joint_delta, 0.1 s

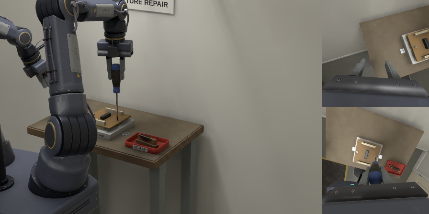R joints -62 45 -60 79 18 79 164, 476 -49 207, 0 0 -100, 38 -93 0, 29. L joints 40 13 39 115 -30 34 -7, 461 245 119, 39 -16 -91, -37 -93 0, 58. Torso joints 489. Base. Camera -914 -1062 769, 80 48 -37, 52 -86 0

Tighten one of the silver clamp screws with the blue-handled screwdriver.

R502505501502503496505471 L500500500499500501500500 B500500500
